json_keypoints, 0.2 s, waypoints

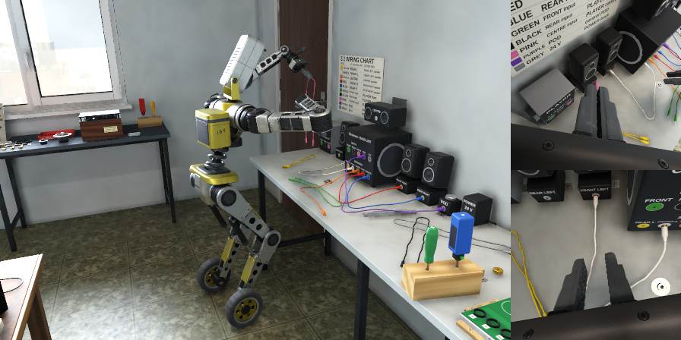R 421 -220 208, 57 0 -82, 1 -100 0, 23. L 587 90 452, 31 -70 -64, -91 -41 0, 2. Base. Camera -847 -1713 698, 48 82 -33, 86 -52 -4
{"right": {"points": [352.5, -220.4, 307.1, 420.6, -198.6, 208.4, 420.8, -241.1, 208.3]}, "left": {"points": [548.9, 173.4, 528.9, 576.7, 85.2, 451.6, 596.4, 94.1, 451.6]}, "base": [0.0, 0.0, 0.000]}

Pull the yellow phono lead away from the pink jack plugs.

{"left": {"points": [549.9, 173.5, 526.9, 578.3, 85.6, 449.6, 596.7, 93.9, 449.6]}}
